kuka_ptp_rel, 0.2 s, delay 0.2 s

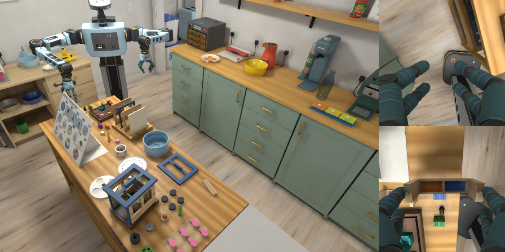R joints 92 55 -103 101 -100 81 16, 498 -279 149, 8 -13 -99, -86 -51 0, 101, tips 19 -56 131, 19 62 130, -19 66 131, -19 -66 131. L joints 101 70 -89 117 -82 98 -38, 416 283 279, 0 0 -100, 9 -100 0, 33, tips 19 25 131, 19 -25 131, -19 -26 131, -19 26 131. Torso joints 724. Base. Camera 2093 180 1100, -75 20 -63, 23 97 4

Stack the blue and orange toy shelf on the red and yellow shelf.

R: PTP_REL {A1 -0.08, A2 -8.78, A3 0.76, A4 -2.49, A5 1.15, A6 1.21, A7 6.05}
R: GRIP(86.5)
L: PTP_REL {A1 0.06, A2 -0.01, A3 0.04, A4 0.01, A5 0.06, A6 0.08, A7 0.03}
L: GRIP(33.6)
